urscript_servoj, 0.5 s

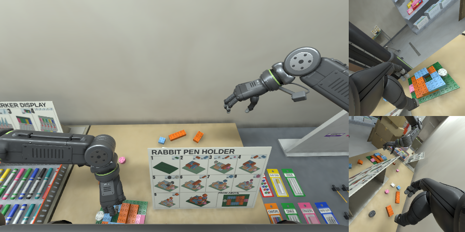R joints 70 66 -64 108 112 -74 -48, 449 -222 332, 0 0 -100, 7 100 0, 51, tips 13 8 105, 20 71 105, 6 71 105, -8 34 55, -18 33 50. L joints 80 60 -117 138 93 -73 -99, 208 199 163, 7 1 -100, 99 14 7, 52, tips 12 -7 104, 20 -71 105, 6 -72 105, -9 -34 55, -18 -33 50. Torso joints 819. Base. Head 0 52. Camera 129 0 703, 62 0 -78, 0 -100 0
servoj([1.2270, 1.1577, -1.1143, 1.8899, 1.9519, -1.2946, -0.8296]) # right
rq_move(93) # right
set_thumb([0.013, 0.008, 0.105]) # right
set_index([0.020, 0.071, 0.105]) # right
set_middle([0.006, 0.071, 0.105]) # right
set_ring([-0.008, 0.034, 0.055]) # right
set_little([-0.018, 0.033, 0.050]) # right
servoj([1.3996, 1.0556, -2.0490, 2.4089, 1.6282, -1.2720, -1.7289]) # left
rq_move(91) # left
set_thumb([0.012, -0.007, 0.104]) # left
set_index([0.020, -0.071, 0.105]) # left
set_middle([0.006, -0.072, 0.105]) # left
set_ring([-0.009, -0.034, 0.055]) # left
set_little([-0.018, -0.033, 0.050]) # left
set_torso([0.819])
set_base([0.000, 0.000, 0.0000])
set_head([-0.0001, 0.9002])

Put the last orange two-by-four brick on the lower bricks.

servoj([1.2272, 1.1585, -1.1138, 1.8911, 1.9524, -1.2945, -0.8291]) # right
rq_move(92) # right
set_index([0.020, 0.072, 0.105]) # right
set_ring([-0.008, 0.034, 0.056]) # right
set_little([-0.018, 0.033, 0.049]) # right
servoj([1.7236, 1.0394, -1.9436, 2.2577, 2.1156, -1.2864, -1.5787]) # left
rq_move(90) # left
set_index([0.020, -0.072, 0.105]) # left
set_little([-0.017, -0.033, 0.050]) # left
set_base([0.000, 0.000, 0.0003])
set_head([0.0028, 0.9031])
